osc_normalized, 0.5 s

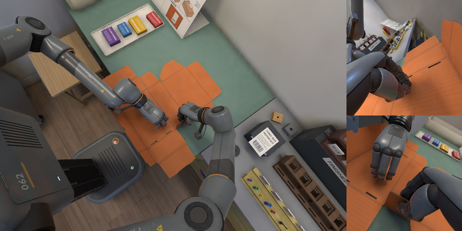R 536 -98 841, -23 -9 -97, -9 99 -7, 0, tips 17 36 123, 24 51 124, 6 51 123, -13 49 121. L 439 -48 812, 11 -31 -94, -31 89 -33, 0, tips 16 -42 123, 24 -52 125, 6 -53 124, -13 -51 121. Base. Camera 377 -180 1595, 18 16 -97, 82 -56 6

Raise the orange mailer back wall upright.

[0.000, 0.000, 0.000, 0.000, 0.000, 0.000, 1.00, 0.000, 0.000, 0.000, 0.000, 0.000, 0.000, 0.000, 0.000, 0.000, 0.000, 0.000, 0.000, 0.001, -0.009, -0.100, 0.000, 0.000, 0.000, 1.00, 0.000, 0.000, 0.000, 0.000, -0.013, 0.006, 0.000, 0.000, 0.000, 0.000, 0.000, 0.000, 0.000, 0.000, 0.000]
